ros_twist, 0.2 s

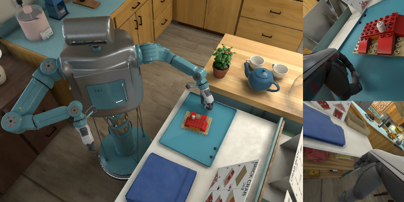R 352 -122 983, 0 0 -100, 99 16 0, 54, tips 15 0 124, 16 95 125, 6 43 74. L 148 568 831, 3 1 -100, -93 -37 -3, 3, tips 18 -33 106, 19 -59 108, 6 -43 69. Base. Camera 1050 115 2130, -62 8 -78, 19 98 -6

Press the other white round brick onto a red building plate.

right_twist: {linear: {x: 0.000, y: 0.000, z: 0.000}, angular: {x: 0.00, y: 0.00, z: 0.00}}
right_gripper: {position: 0.055}
right_thumb: {thumb_x: 0.000, thumb_y: 0.000, thumb_z: 0.000}
right_index: {index_x: 0.000, index_y: 0.000, index_z: 0.000}
right_middle: {middle_x: 0.000, middle_y: 0.000, middle_z: 0.000}
left_twist: {linear: {x: 0.000, y: 0.001, z: 0.008}, angular: {x: 0.00, y: 0.00, z: 0.00}}
left_gripper: {position: 0.000}
left_thumb: {thumb_x: 0.000, thumb_y: 0.000, thumb_z: 0.000}
left_index: {index_x: 0.000, index_y: 0.000, index_z: 0.000}
left_middle: {middle_x: 0.000, middle_y: 0.000, middle_z: -0.008}
cmd_vel: {linear: {x: 0.000, y: 0.000}, angular: {z: 0.00}}
